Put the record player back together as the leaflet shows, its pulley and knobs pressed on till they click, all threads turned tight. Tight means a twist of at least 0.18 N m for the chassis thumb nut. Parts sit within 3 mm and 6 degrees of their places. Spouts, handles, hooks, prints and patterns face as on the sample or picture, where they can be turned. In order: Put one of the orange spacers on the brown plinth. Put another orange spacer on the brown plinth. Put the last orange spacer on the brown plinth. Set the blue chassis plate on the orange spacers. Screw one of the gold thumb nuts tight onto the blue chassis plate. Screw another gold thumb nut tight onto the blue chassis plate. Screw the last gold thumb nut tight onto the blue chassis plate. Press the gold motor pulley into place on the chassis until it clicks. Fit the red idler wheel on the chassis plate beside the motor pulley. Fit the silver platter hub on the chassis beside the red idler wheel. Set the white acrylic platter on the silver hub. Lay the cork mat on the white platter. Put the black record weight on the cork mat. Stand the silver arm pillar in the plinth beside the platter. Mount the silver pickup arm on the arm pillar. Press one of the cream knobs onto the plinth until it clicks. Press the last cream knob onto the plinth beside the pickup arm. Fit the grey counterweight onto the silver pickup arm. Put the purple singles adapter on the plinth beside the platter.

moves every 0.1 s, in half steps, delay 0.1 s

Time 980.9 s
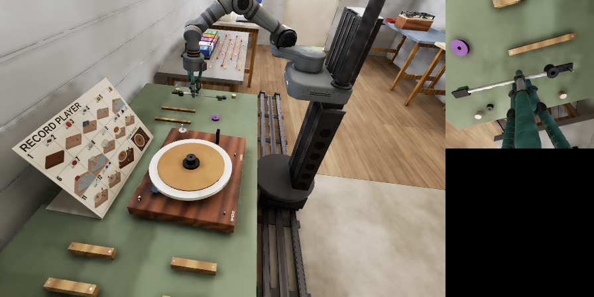C541 R474643515499600500407499464014e524540529

R511472391
R510472390500502500500
R512474389
R511474391
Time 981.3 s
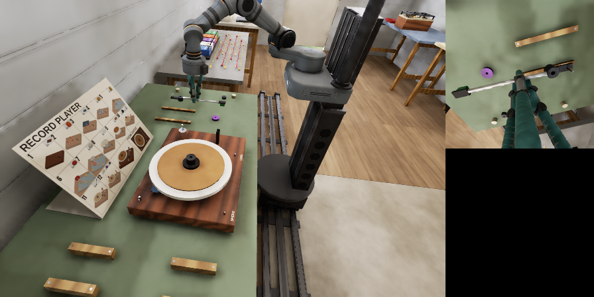C541 R477637491499600500406499465014e525540514

R511472391
R510472390
R511474391500502500500
R510474390
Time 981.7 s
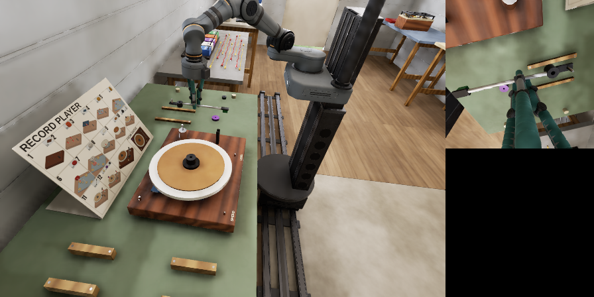C541 R479631470500600500406500465014e526541502

R510472390
R510478390
R510484394
R509492416
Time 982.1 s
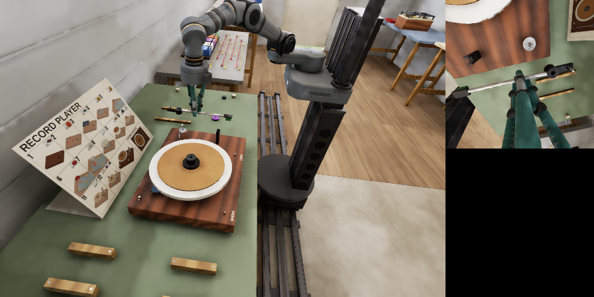C541 R482626444500600500406500466014e526547479

R506498442499502503500
R502498471
R498498490498500501500
hold
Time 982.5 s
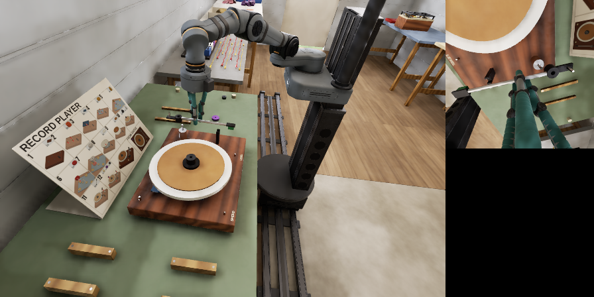C541 R483625433499600500406499467014e527550473

hold
hold
hold
R510504503
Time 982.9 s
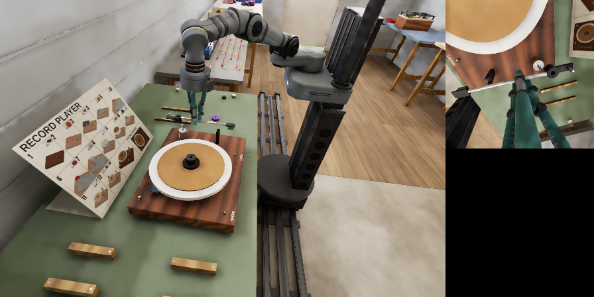C541 R483625433499600499406499467014e527551473

R517510505
R517510506
R513510506499498498500
R507512502e501508508
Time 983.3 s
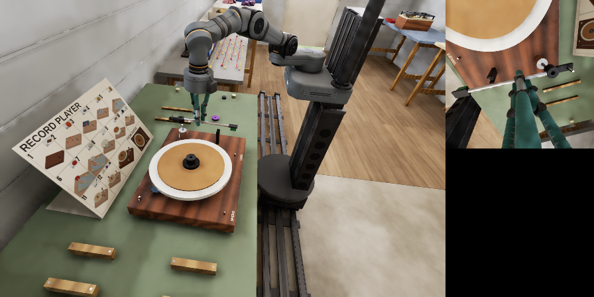C541 R486627434499600499406499466014e529549475

R502514499
R500514500
R500512500
R500514500
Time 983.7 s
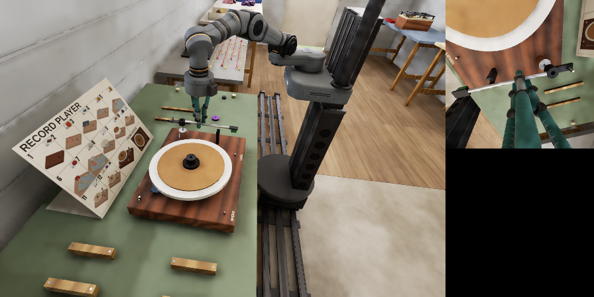C541 R486630434500600499406500466014e528551475

R500514500
hold
hold
hold
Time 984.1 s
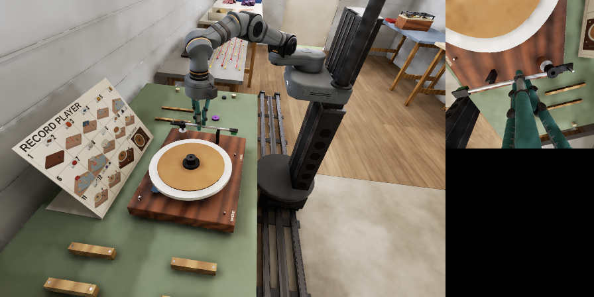C541 R486632434500600499406500466014e528551475

R500508500
R498518501
R500520500
R500518500
hold
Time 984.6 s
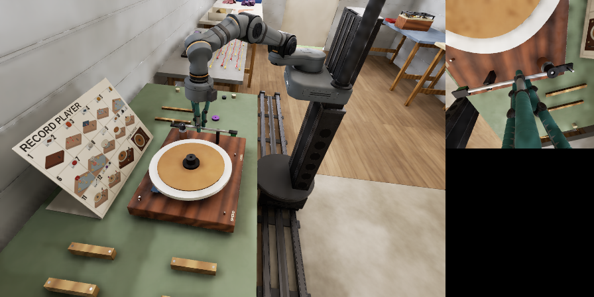C541 R486635434500600499406500466014e528553475

R500504500
hold
hold
R500500500500500500514
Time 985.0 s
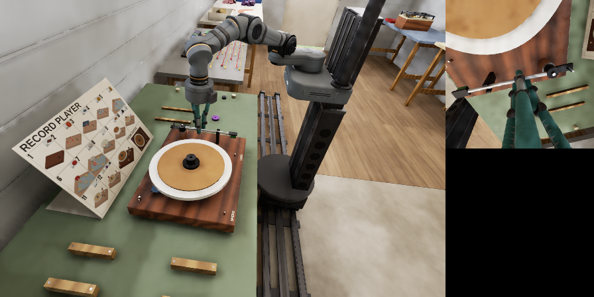C541 R486636434500600499406500466014e527553475

R500502500
hold
hold
hold
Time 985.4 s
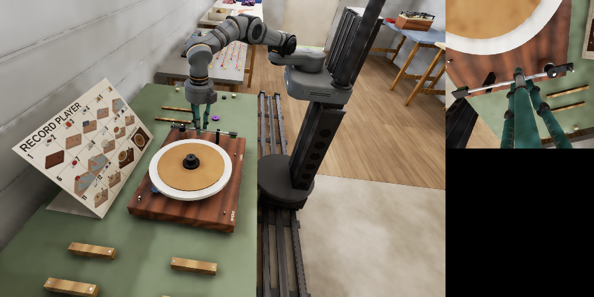C541 R486637434500600499406500466028e527554475

hold
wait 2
R500480500
R501456502
R495432517501502502500
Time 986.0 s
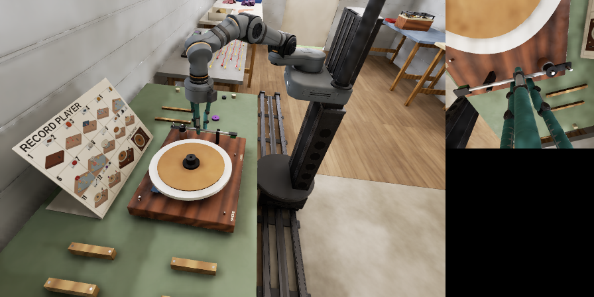C541 R486632434500600499406500466028e528551476

R489422538501504502500
R477444570
R470480592500504500514
R469510601501504502500
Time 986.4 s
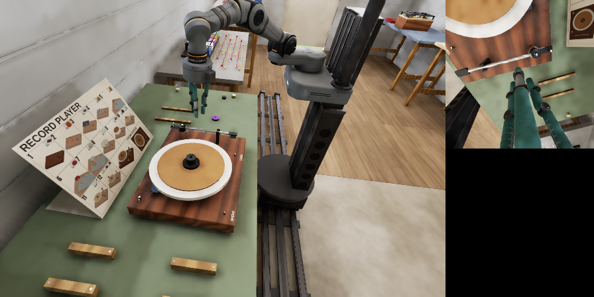C541 R482621447498600499405498469030e528542486

R469522601501504502500
R469524601e487498573
R469526601500504500500
R468526604501504502500
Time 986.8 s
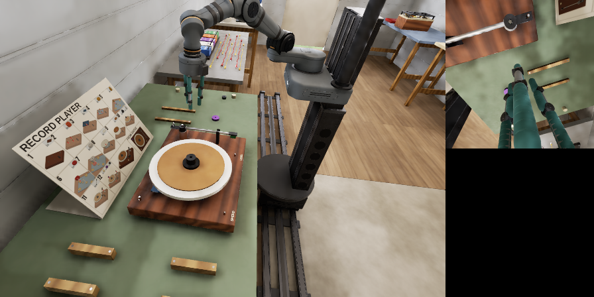C541 R475626469497600499404497471042e525541502

R468526604501504502500
R469524601501504502500
R467526602501504502500
R467526602501504502500
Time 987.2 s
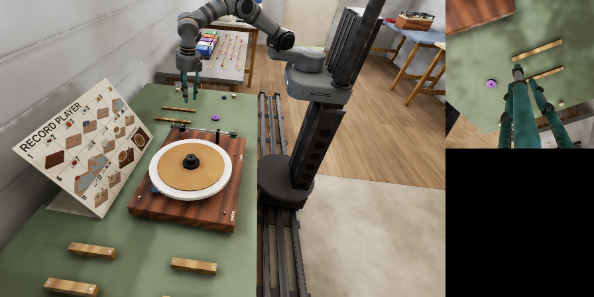C541 R468632491496600500404496474042e522541515

R467526602501504502500
R469524601501504502500
R469524601501504502500
R467524602501504502500
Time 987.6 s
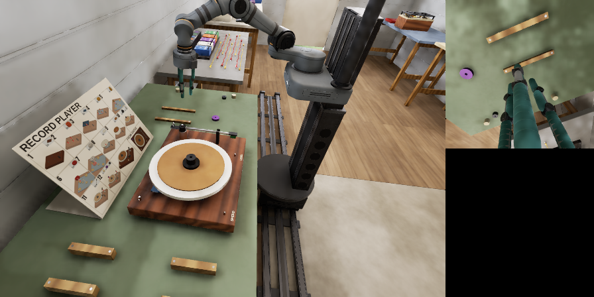C541 R462636511495600500403495476042e520543525

R467526602501504504500
R467526602501504504500
R469524601501504502500
R467524602501504502500
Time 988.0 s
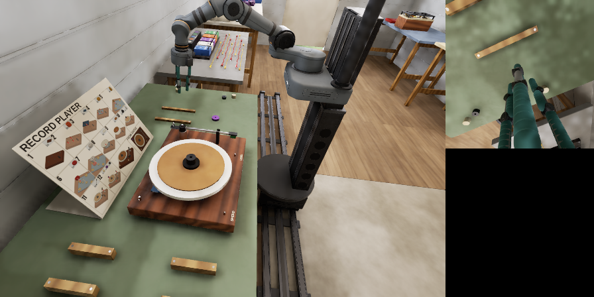C541 R454643536493600501402494479042e515549540

R467526600501504504500
R467526600501504504500
R467524595501504504500
R474520578
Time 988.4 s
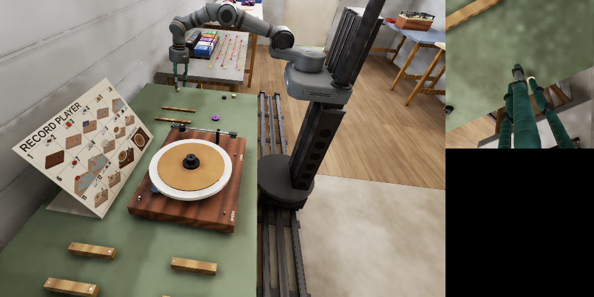C541 R448648557492600501402492482042e510559551

R483514553501502502500
R490506525
hold
hold
